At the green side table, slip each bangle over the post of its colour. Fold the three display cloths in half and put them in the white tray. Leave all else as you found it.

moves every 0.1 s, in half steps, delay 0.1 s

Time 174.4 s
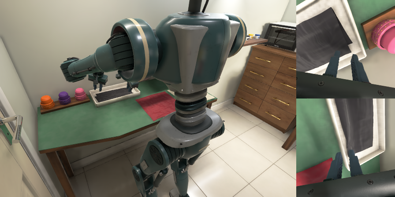C533 R472636486478589540456454577016e539545494 L420643492481596521403479509026e428569409

L497514512501464488500
L497516512501466488500
L499516512501466488500
L498514511503466488500
L499514509502466489500
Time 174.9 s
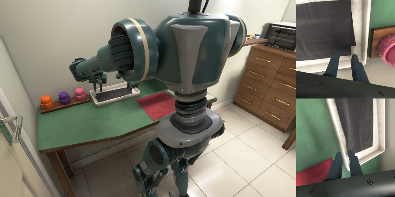C533 R472636486478589540456454577016e539545494 L419647495486598517403490478026e434571415

L497514508501468488500
L497512508501470488500
L496510507501476491500
L498510506502482494500
L500510507501490496500
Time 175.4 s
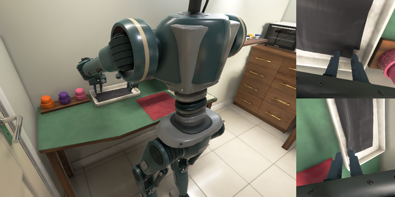C533 R472636486478589540456454577016e539545494 L418650497491599515411499454026e439572420

L498508503
L499504502
hold
hold
L501504503
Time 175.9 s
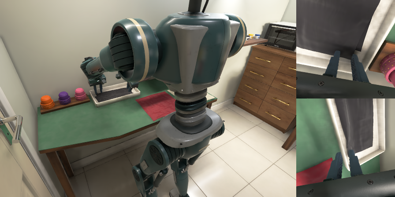C533 R472636486478589540456454577016e539545494 L418651498492599515413500451026e441572422

L501506503501500503500
L502508504
L501510503
L499510504
L499510504
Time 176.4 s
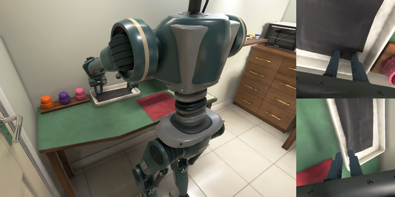C533 R472636486478589540456454577016e539545494 L418653499491598515413499451026e443572424

L501510503
L501510503
L502510501
L502508501
hold
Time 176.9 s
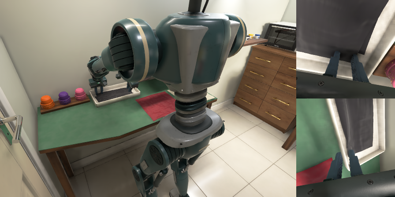C533 R472635486478589540456454577016e539545494 L418656499491598515413499451026e447572426

hold
hold
L500506500
L500508500
hold
hold
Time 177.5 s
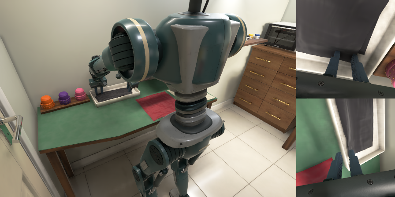C533 R472635486478589540456454577016e539545494 L418656499491598515413499451026e448571427

L500508500500500500497
L500508500500500500508
L498508499500500500508
L499508497500500500508
L499508497500500500508
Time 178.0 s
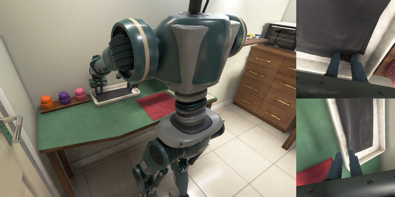C533 R472635486478589540456454577016e539545494 L418656500491598515413499451022e449571428

L501508498498500499508
L501508498498500499508
L501508498500500500508
L501508498501500498508
L501508496501500498508
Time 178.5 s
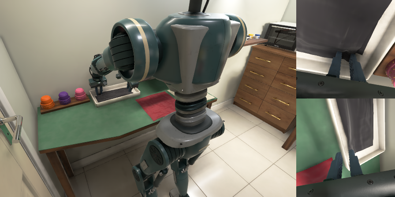C533 R472635486478589540456454577016e539545494 L418656500491598515413499451018e450571429

L502508497500500500508
hold
L502508497498500499508
hold
L501508498500500500508
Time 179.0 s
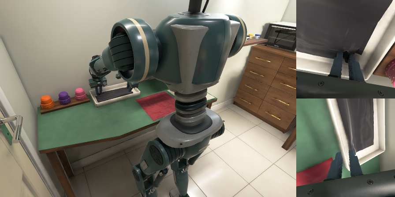C533 R472635486478589540456454577016e539545494 L418656500491598515413500451014e449571429

hold
L501508498500498500508
hold
L502508497498500499508
hold
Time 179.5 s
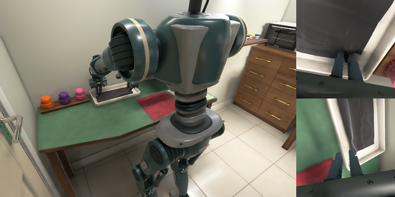C533 R472635486478589540456454577016e539545494 L418656500491598515413499450009e449571429

L502508497501500498508
hold
L499508497500500500508
hold
L501508498498500499497
